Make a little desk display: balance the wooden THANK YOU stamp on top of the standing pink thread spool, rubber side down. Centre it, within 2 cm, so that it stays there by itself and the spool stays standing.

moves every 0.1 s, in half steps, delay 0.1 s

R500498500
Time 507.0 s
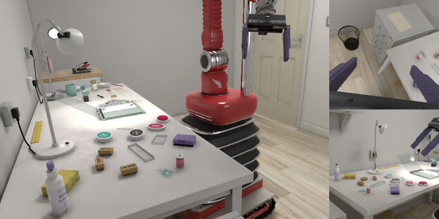C518 R587525463480577440402489518128

R494500499
R487504496500504500500
R469512489500508500500
R452520482500512500500
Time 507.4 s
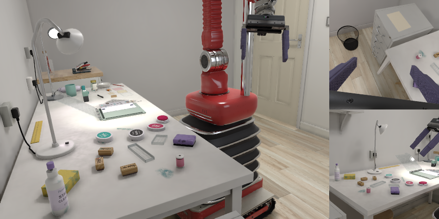C518 R585525463480577440402489519128

R431530477498516498500
R415536472498520498500
R404542466498522498500
R401542464498522498500
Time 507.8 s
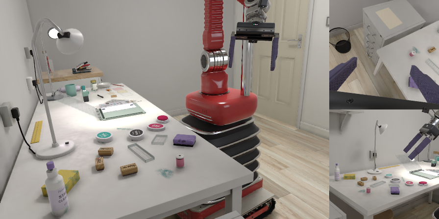C518 R570532458474577442405491531128

R398542465498524500500
R398542465498524500500
R398542465498524500500
R398542465498524498500
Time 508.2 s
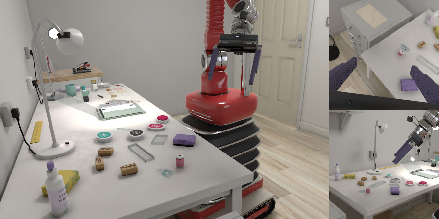C518 R550541450466577447411493545128

R400542465498524500500
R400542465496524499460
R400542465496524499460
R398542465498522500460
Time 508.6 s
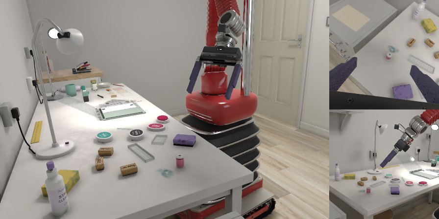C518 R530551443459577452420495560128

R398542465498522500500
R398542465498524500500
R400542465498524498460
R401542464498524500460
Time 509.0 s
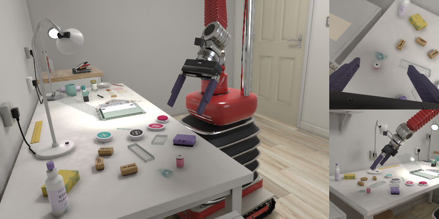C518 R509560436453578458430496572110

R401542464498524500460
R402542466498524500460
R402544466496522499465
R404548466496522499500
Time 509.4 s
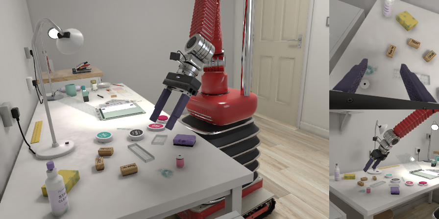C518 R489569430448578466443498582074

R410552469498522500500
R419556473498522500500
R438556480498518500500
R460552485498514500500
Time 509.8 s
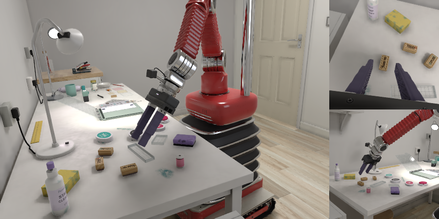C518 R471581424444579474457499590052

R477540492498510500500
R488528496498508500500
R496514497
R500504498
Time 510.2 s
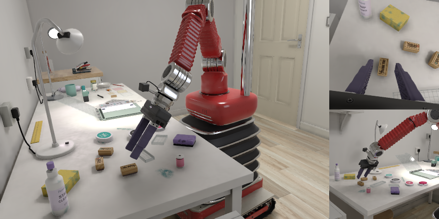C518 R467589422443579477463501593052

hold
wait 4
R502496500
R502494500
hold
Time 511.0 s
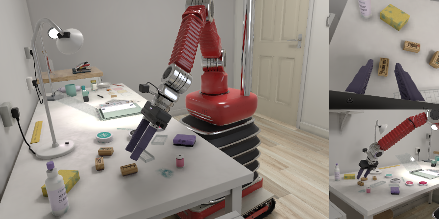C518 R467589422443579477463501593052

hold
R500500500
R496506499
R492514499
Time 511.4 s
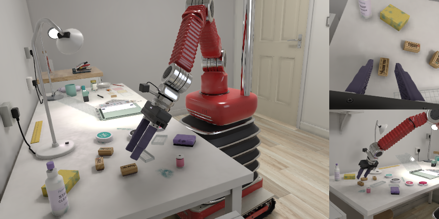C518 R467589422443579477463501593052

R486528498502500500500
R482542497
R482550497
R487546496500500500460
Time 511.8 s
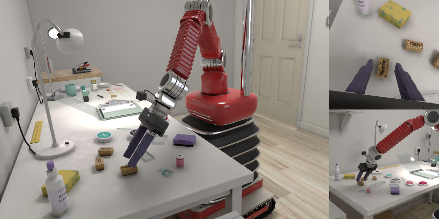C518 R464596421443579478463500593052

R492534497500500500460
R496522499500500502460
hold
R500500500500500500460
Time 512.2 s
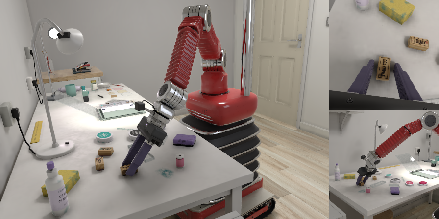C518 R462603421442579478463499593043

R500496500500500500462
R500498500
hold
hold
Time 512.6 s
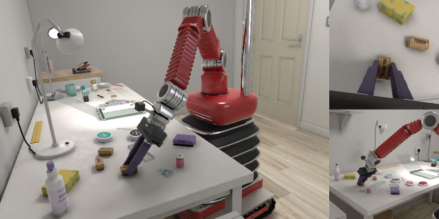C518 R462603421442579478463499593027

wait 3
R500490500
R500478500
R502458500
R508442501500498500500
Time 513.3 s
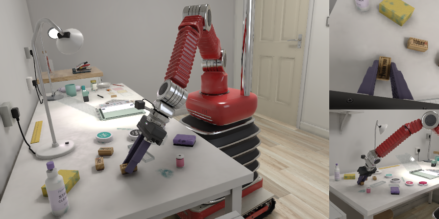C518 R462600421442579478463499593027

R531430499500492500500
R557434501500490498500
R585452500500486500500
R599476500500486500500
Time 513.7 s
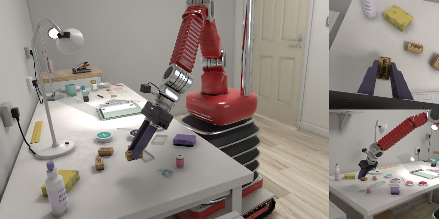C518 R470588421444579474458500591027

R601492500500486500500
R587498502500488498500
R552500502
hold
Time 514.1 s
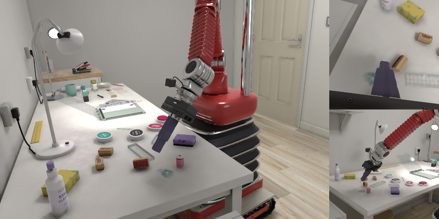C518 R489586421446579469450500587000

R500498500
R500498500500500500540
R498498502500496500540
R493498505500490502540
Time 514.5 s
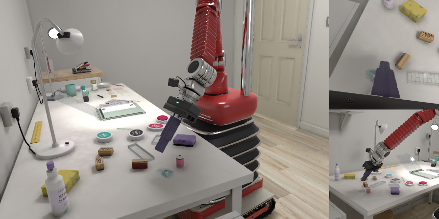C518 R489587421447579469450500586000

R484496510500478502540
R479498515500466502540
R469498519498452502540
R464500524497442504540
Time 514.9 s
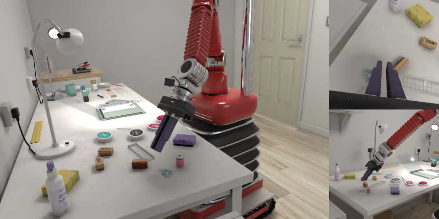C518 R486586423452578460435499576015

R459500528495436503540
R461500528494434501540
R461502528492436501538
R465504527490440500500
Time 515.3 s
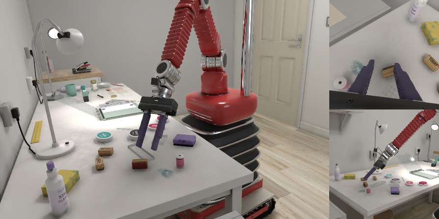C518 R478587428473575440409499541051

R472508522490448500500
R479510515492460501500
R491510507496472501500
R498508500496482499500
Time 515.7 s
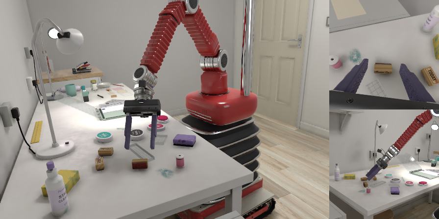C518 R472589432494571430400500508076

R500504498498490500500
hold
hold
hold
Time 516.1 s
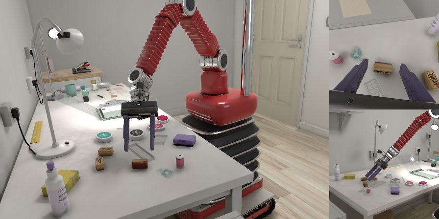C518 R472590432499571429400500502076

R500504498
R501512496
R501526492
R502538488500502500500
R500542488
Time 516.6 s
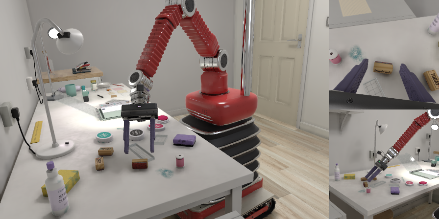C518 R472593431499571429400500502076

R500538490500500498460
R499526492500500500460
R501516494500500500460
R502506498
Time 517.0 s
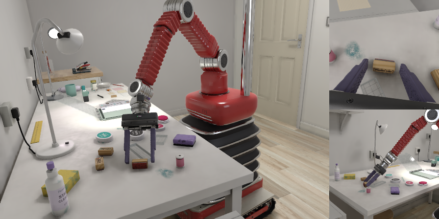C518 R472601429499571429400501503076

R500502500500500500460
R500498500500500500460
R500496500500500500460
R502496500500500500490
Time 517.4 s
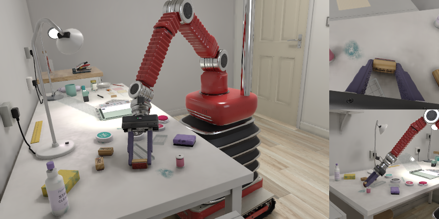C518 R472602429498571429400500503052

R502498500500500500490
R500498500500500500490
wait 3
R502486500
R502474502
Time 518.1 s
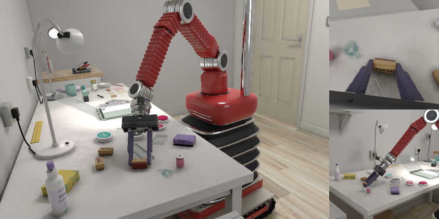C518 R472602429498571429400500503051

R502466502501504496500
R502466502506510491500
R504468501509516483500
R504474501511518480500
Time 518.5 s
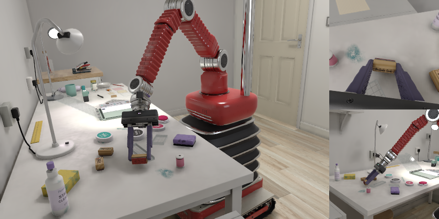C518 R472597429498572430400503506051

R506480501514520478500
R506482501514522478500
R508482501516524476500
R510484502516526474500
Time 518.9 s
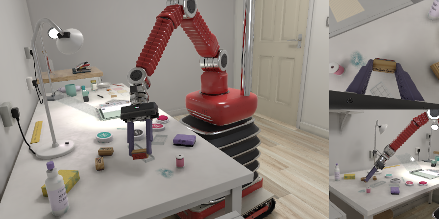C518 R473593429500578437403517520051

R512484502517528472500
R516486503517530470500
R520486501520532467500
R522486500522536463500
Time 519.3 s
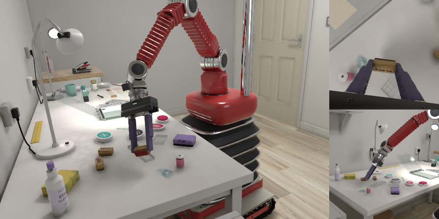C518 R476590429505584446414531540051

R524488500527542458500
R531490499528546452500
R535492498530548450500
R537492496531550448500
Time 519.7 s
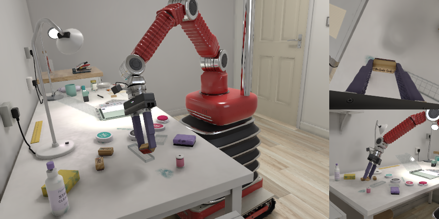C518 R481588429516590459440542568051

R537492496531552446500
R537494494531552446500
R539494494531550446500
R542494493531550448500
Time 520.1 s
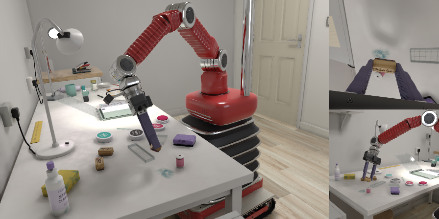C518 R488587428536588469484539591051

R540492490528550450500
R540492490528546452500
R536492490523538459500
R532494491520530467500
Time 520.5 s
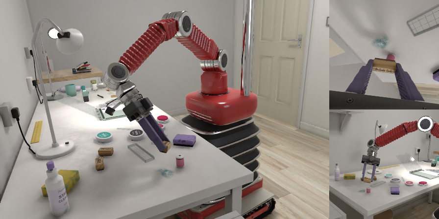C518 R496587427555578471527517595051

R526494492512522478500
R517496495508514487500
R509496497503506494500
hold
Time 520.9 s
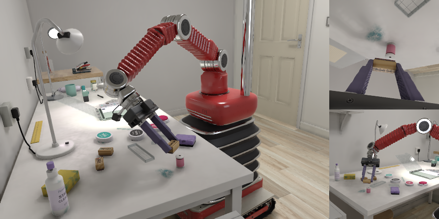C518 R501586425563571468544501590051

hold
hold
R510500504500500500500
R519506507
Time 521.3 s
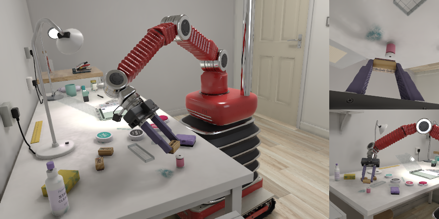C518 R502586425564570468544500590051

R525512508
R523518506
R517518505
R508516503502500500500
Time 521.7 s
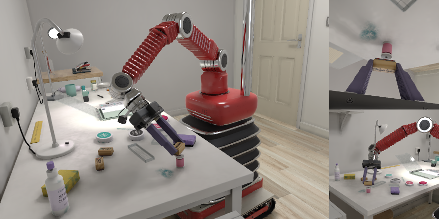C518 R506589426564570468544500590051

R502510502
R502508500
hold
hold
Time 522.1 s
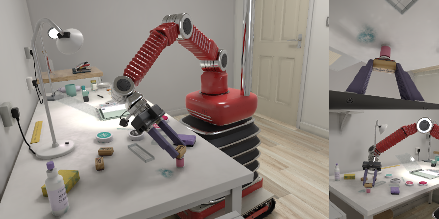C518 R507592426564570469544500590051

R500498500
hold
hold
R500498500500500500514
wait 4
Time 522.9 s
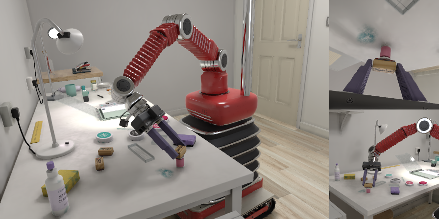C518 R507592426564570469544500590061

hold
R500494502500500500526
R500490502
R495480503
